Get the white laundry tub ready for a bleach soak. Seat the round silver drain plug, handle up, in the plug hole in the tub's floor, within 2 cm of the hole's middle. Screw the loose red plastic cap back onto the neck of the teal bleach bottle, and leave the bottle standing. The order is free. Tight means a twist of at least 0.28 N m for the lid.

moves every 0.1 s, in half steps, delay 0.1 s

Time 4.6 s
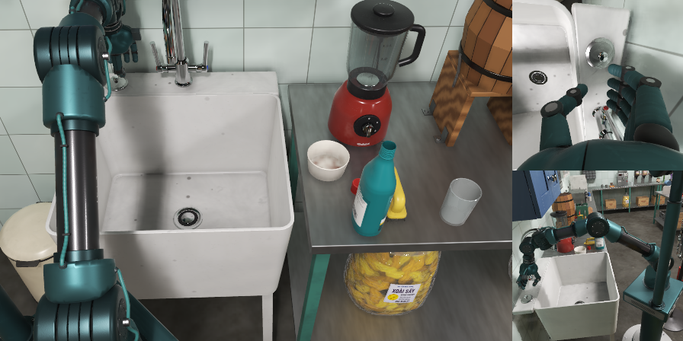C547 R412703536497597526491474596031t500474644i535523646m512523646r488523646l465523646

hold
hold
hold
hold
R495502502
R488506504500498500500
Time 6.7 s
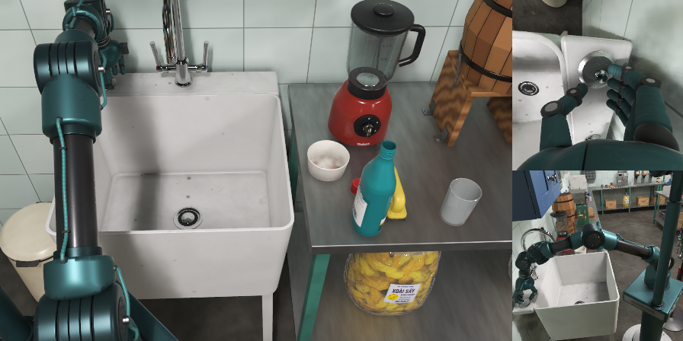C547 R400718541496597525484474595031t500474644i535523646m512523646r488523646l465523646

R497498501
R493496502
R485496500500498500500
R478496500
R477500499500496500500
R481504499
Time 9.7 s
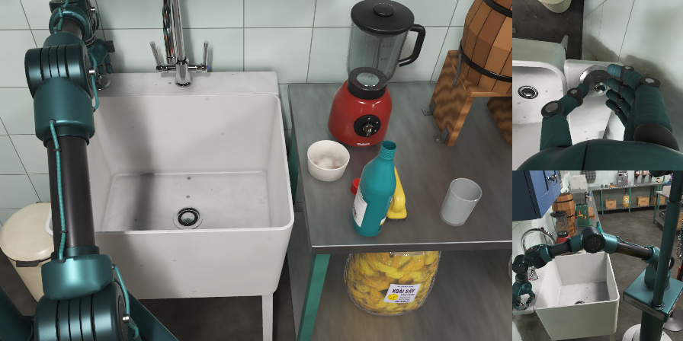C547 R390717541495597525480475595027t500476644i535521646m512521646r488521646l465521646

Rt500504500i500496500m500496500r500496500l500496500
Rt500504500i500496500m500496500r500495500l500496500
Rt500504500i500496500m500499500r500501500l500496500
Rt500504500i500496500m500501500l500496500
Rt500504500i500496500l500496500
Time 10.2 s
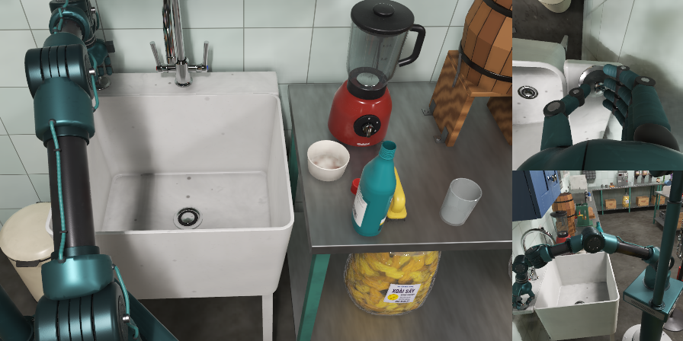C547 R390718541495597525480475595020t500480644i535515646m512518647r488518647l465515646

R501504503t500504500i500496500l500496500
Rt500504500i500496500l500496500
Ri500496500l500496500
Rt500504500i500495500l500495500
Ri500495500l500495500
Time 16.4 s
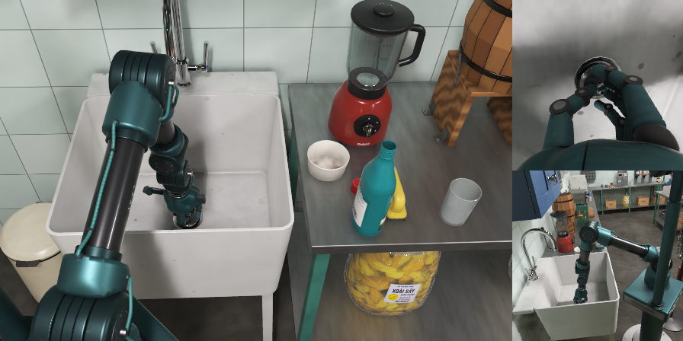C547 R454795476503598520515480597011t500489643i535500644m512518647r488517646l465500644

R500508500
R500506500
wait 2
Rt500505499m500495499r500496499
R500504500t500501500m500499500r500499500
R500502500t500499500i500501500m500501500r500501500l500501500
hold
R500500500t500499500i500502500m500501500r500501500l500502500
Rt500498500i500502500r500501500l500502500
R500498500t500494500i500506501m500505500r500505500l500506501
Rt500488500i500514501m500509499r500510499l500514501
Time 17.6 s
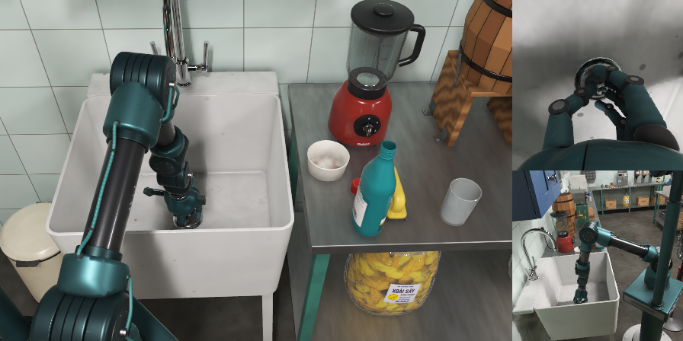C547 R454796476503598520515480597015t500487643i535502644m512520647r488519647l465502644

R500492500t500485500i500515501m500512499r500512500l500515501
R500484500t500485501i500517501m500512500r500512500l500517501
R503470499500504500500t500486500i500518501m500511500r500511500l500518501
R509454499502510501500t500490500i500516501r500507500l500516501
R520432497503524503500t500494500m500503500
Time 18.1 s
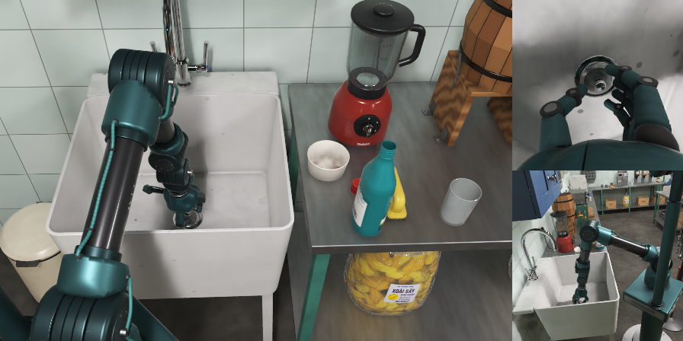C547 R454791476503598520517479596046t500471644i535524646m512535646r488535646l465524646

R532416495503538508500m500500501r500500501
R545402496505552509500m500498500r500498500
R552394493506562511500m500497500r500497500
R557392492508568512500m500497500r500497500
R560390494509572514500m500497500r500497500
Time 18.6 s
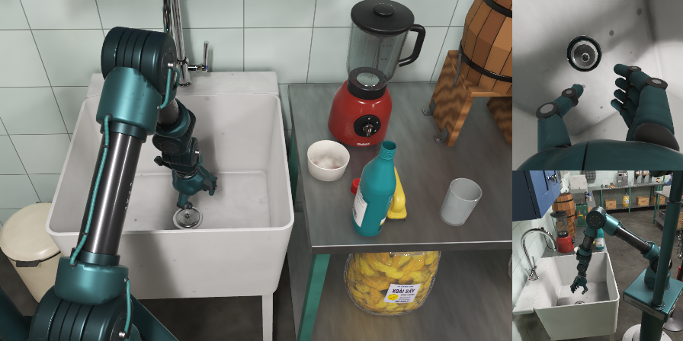C547 R465765474506597524559478578050t500467644i535532646m512535647r488535647l465532646

R560390494511572515500
R561388492511572515500
R559390493511570517500m500499500
R562390494512570518500
R568398492511568517500
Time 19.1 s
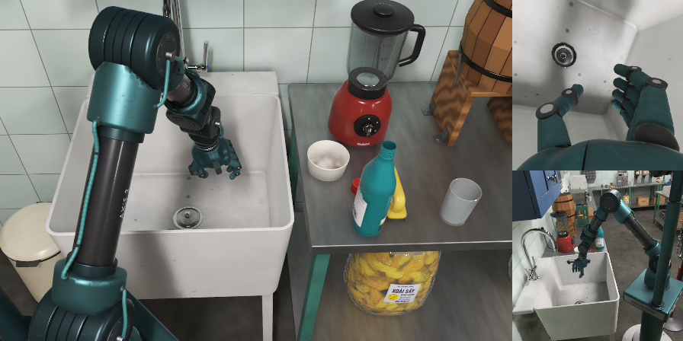C547 R482735472509595529597484520048t500467644i535532646m512533647r488533647l465532646

R575408491509566516500
R587428491504564517500
R599444489502564518500
R612458488498562516500
R621468487496560516500
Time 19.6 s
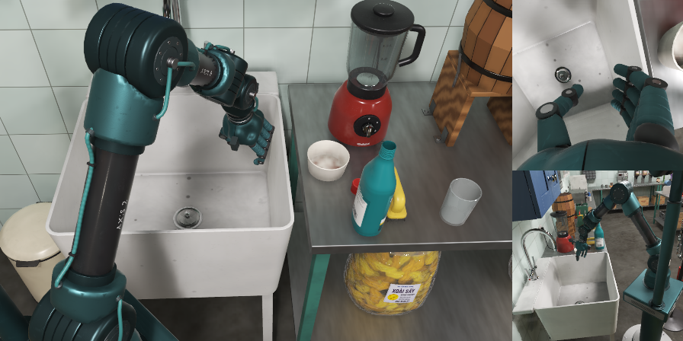C547 R505714470512595528591500459048t500467644i535532646m512532647r488533647l465532646

R624474486495558513500
R624476486496560511500
R621480487496560511500
R620484485496560511500
R610494483494558510500
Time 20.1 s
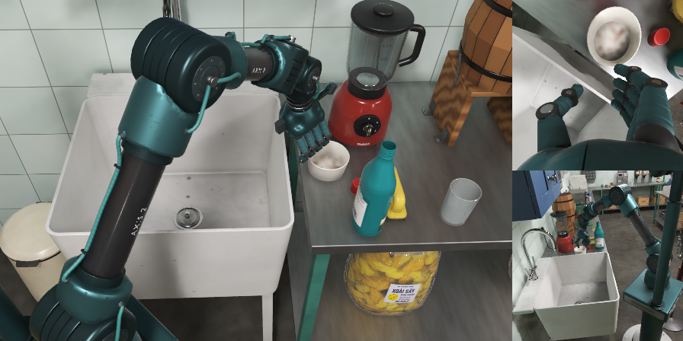C547 R539707466512598516555507417048t500467644i535532646m512532647r488533647l465532646

R599508483493558512500
R588526483492558514500
R576536481492556514500
R563538482490550513500
R551534486492540510500
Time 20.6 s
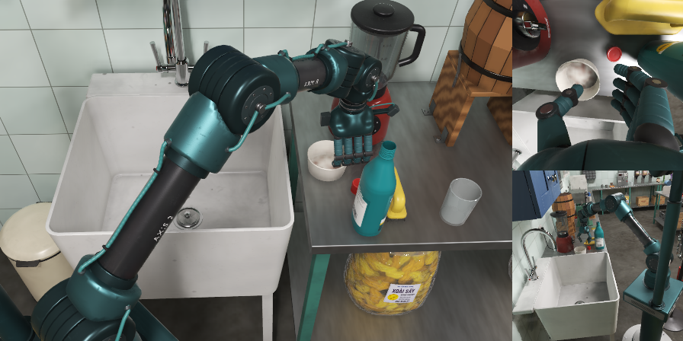C547 R563712460504600504503504400048t500467644i535532646m512532647r488533647l465532646

R534526490495528507500
R520516493497516503500
R510506497497508501500
hold
hold
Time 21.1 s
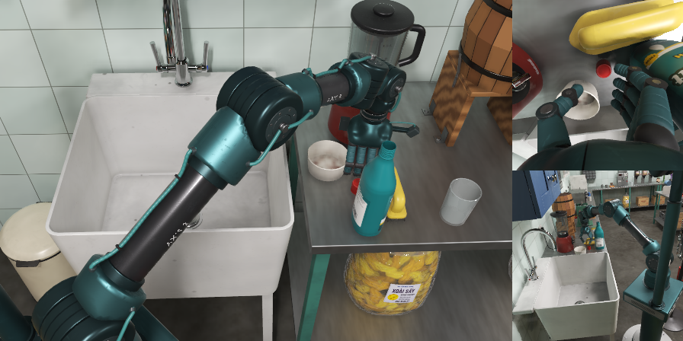C547 R569717458500600500484500401048t500467644i535532646m512532647r488533647l465532646

hold
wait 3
R501506498
R501512496
R502524494
R504534495500502500500
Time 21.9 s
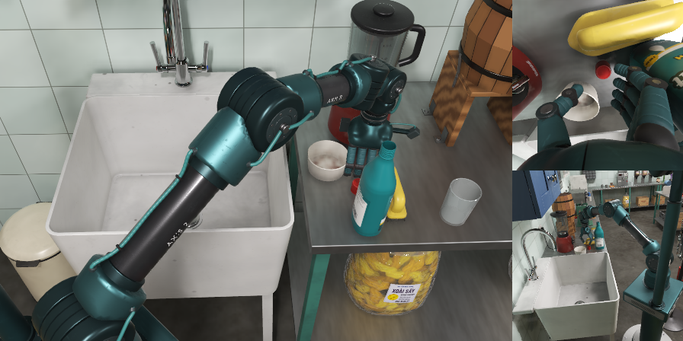C547 R570719458500600500484500401048t500467644i535532646m512532647r488533647l465532646

R504540495
R502542494
R502538494
R501532496
R501526498
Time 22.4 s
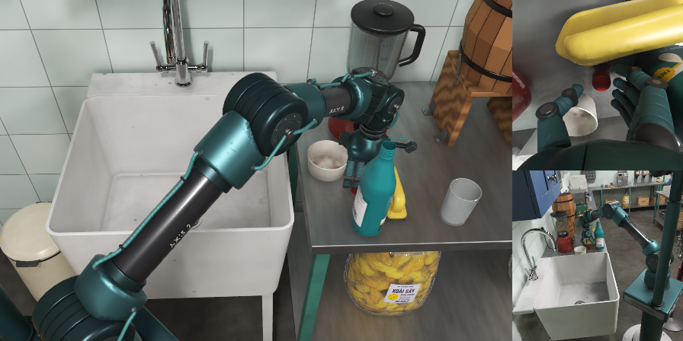C547 R570729456500600500483500401048t500467644i535532646m512532647r488533647l465532646

R500520500
R500514500
R500508500
hold
hold
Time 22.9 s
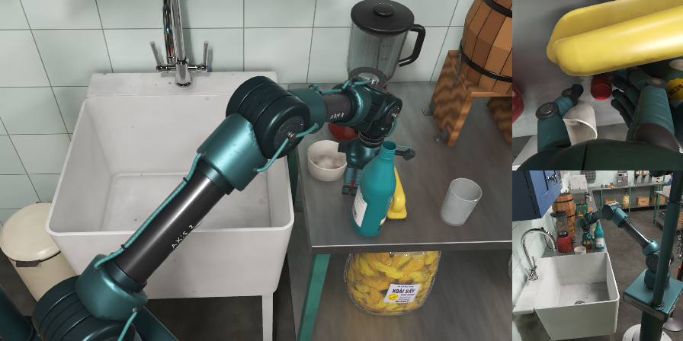C547 R570733456500600500483500401048t500467644i535532646m512532647r488533647l465532646

Rt500501500i500498500m500498500r500498500l500498500
Rt500505500i500495500m500495500r500495500l500495500
Rt500508500i500492500m500491500r500492500l500492500
Rt500511500i500489500m500489500r500489500l500489500
Rt500511500i500488500m500488500r500488500l500488500
Rt500502500i500499500m500499500r500499500l500499500
Rt500511497i500497499m500496499r500497499l500497499
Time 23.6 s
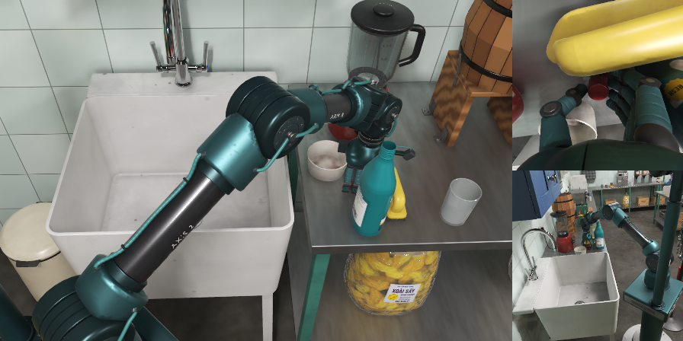C547 R570733456500600500483500401029t500475644i535520647m512521647r488522647l465520647

Rt500521492i500495498m500492497r500493497l500495498
R500502500t500527488i500491497m500488496r500488496l500491497
Rt500524489r500487496
Rt500524490i500493498m500483495r500483495l500493498
Rt500522490m500481494r500481494
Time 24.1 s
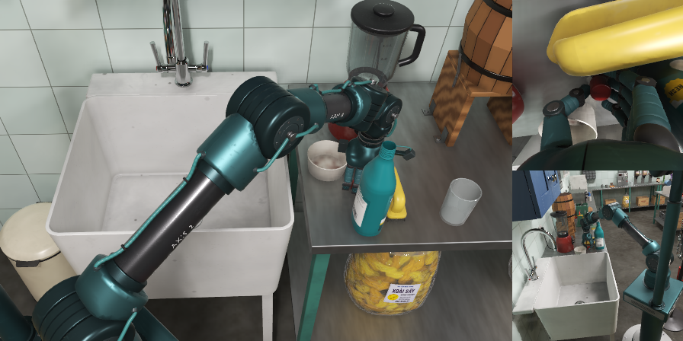C547 R570733456500600500483500401026t500481642i535513644m512524647r488525647l465513644

hold
R500500500t500521491
R500496500
R497488501
R497472503500496500500
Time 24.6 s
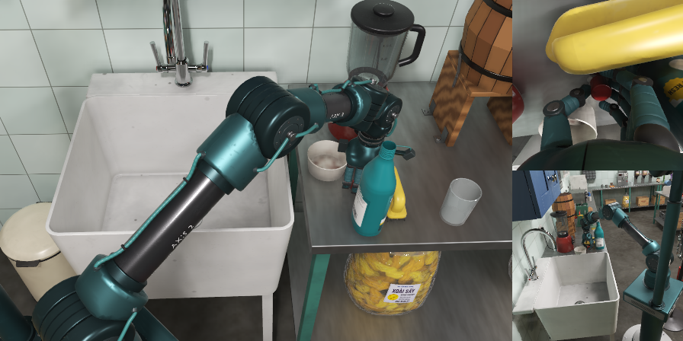C547 R570732456500600500483500401026t500481642i535509643m512524647r488525647l465509643

R494458504501490498500
R490444505503474499500
R485430505503458497500
R481422505501440496500
R474416505502424494500
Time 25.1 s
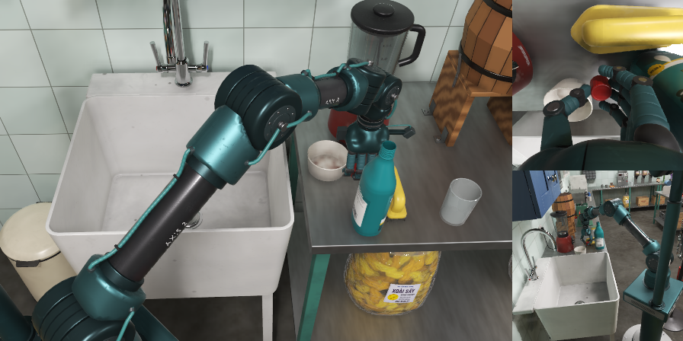C547 R567716457502600502514501401026t500481642i535509643m512524647r488525647l465509643

R471416504501416492500
R471414504501412492500
R473418504499410491500
R476422501499410491500
R480436496497412490500
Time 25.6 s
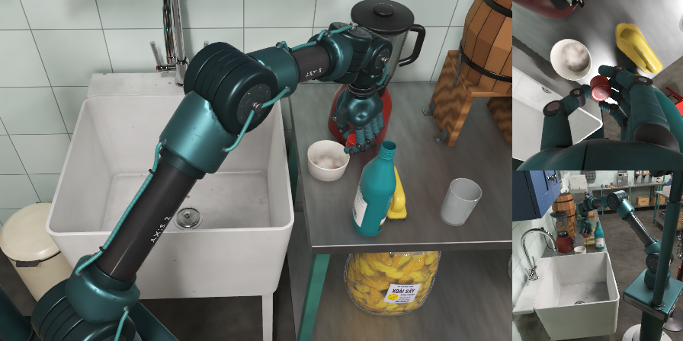C547 R560694458507600506582498443026t500481642i535509643m512524647r488525647l465509643

R486450492495412491500
R491462490495410491500
R494470489495410491500
R497476486493410491500
R500476485491410490500
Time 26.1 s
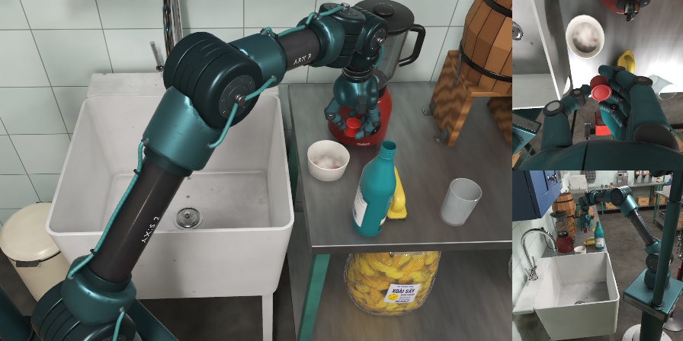C547 R557683456509599508597489523026t500481642i535509643m512524647r488525647l465509643

R500478485491412490500
R497476486494412489500
R497476486492410488500t500520492m500480493r500480494
R500478485491412490500
R498478484489412489500
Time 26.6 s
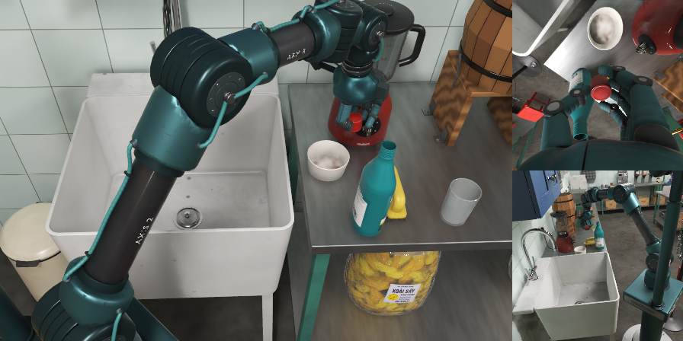C547 R557677452512599510546486588026t500481643i535509643m512524647r488525647l465509643

R498478484490412487500
R497476486490410487500
R500476485489412489500
R499478487489412489500
R497476486488412487500
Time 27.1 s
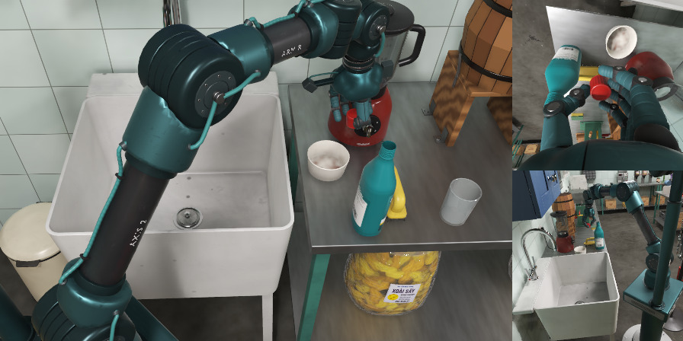C547 R556671448514598511464494593026t500480643i535509643m512524647r488524647l465509643

R498476484488412487500
R500478483487412489500
R509480478486412492500
R518480471483412495500
R530482462480414501500
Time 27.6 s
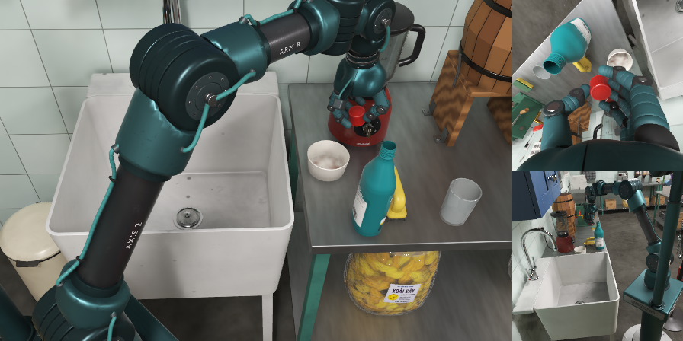C547 R558665442513599511407508537026t500480643i535509643m512524647r488524647l465509643

R537482454480416507500
R539486455483428511500
R534490462486442509500
R526494472490458509500
R515496484493474506500
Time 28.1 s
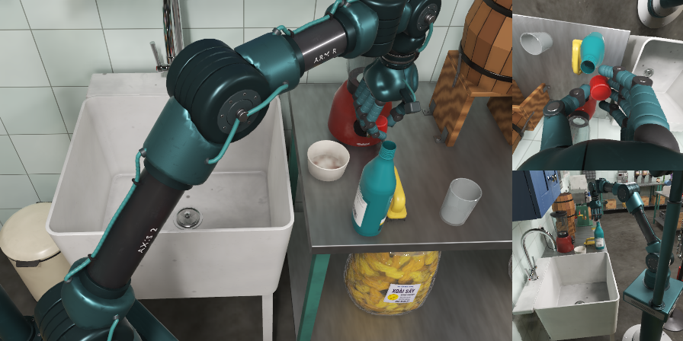C547 R566661431501600501403502476026t500480643i535509643m512524647r488524647l465509643

R507498492497486503500
hold
hold
hold
hold
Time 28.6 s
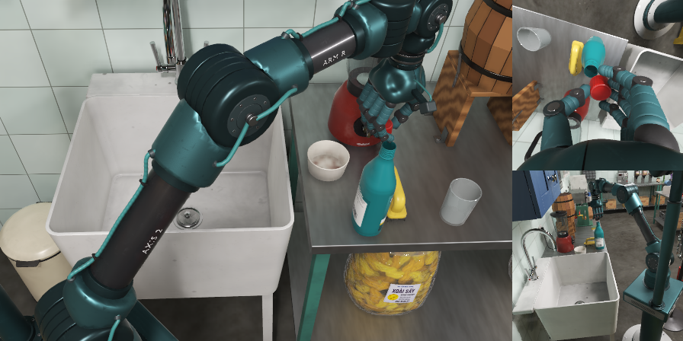C547 R567661430500600500405500470026t500480643i535509643m512524647r488524647l465509643

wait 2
R503504499
R508508497
R517516494
R522522494
R517524494
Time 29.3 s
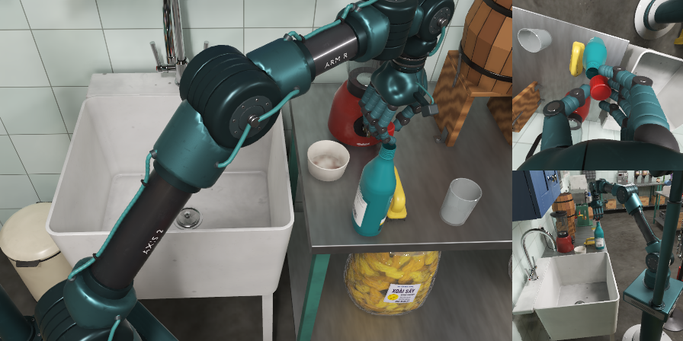C547 R570664429500600500405500470026t500480643i535509643m512524647r488524647l465509643

R512522496
R507518498
R503518499
R500518500
R500518500
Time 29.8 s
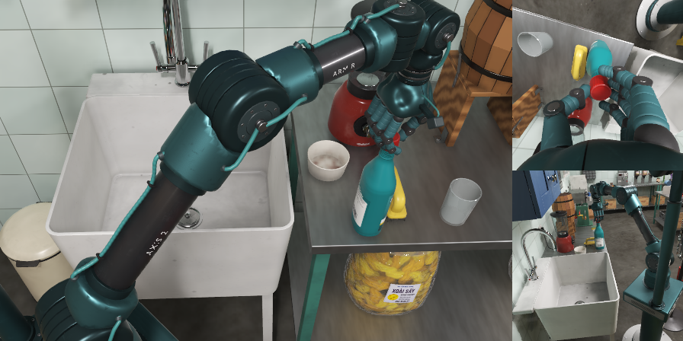C547 R572669428500600500405500470026t500480643i535509643m512524647r488524647l465509643

R500518500
R500518500t500520493r500480493
R500514500
R500512500
R500508500
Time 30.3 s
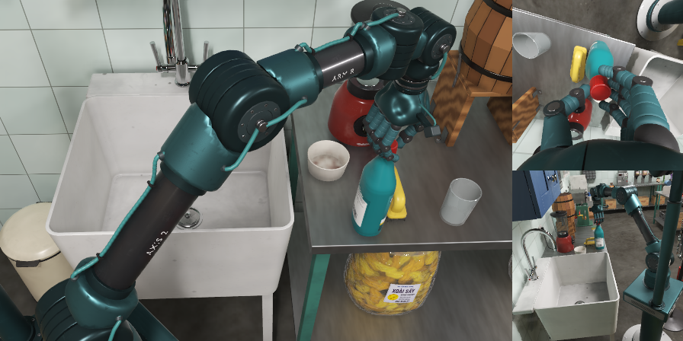C547 R572673428500600500405500470026t500479644i535509643m512523646r488523646l465509643

R500510500t500522491m500482494r500482494
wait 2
R501510498500522500500
R503510499500548500500
R503510499500570500500
R501512496500586500500
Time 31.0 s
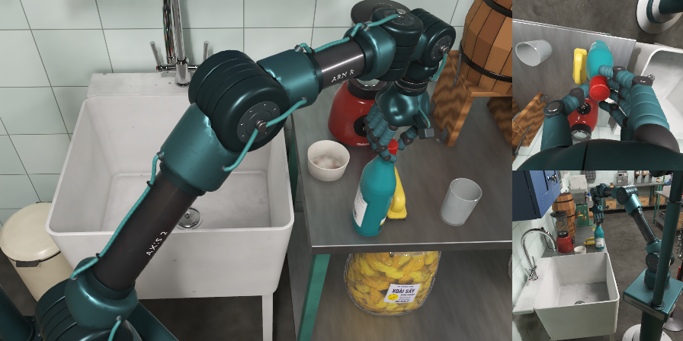C547 R572674428500600500400500493026t500479644i535509643m512522646r488523646l465509643

R501514496500592500500
R501516496500594500500
R500516496500592500500
R500518496500592500500
R500520496499594502500
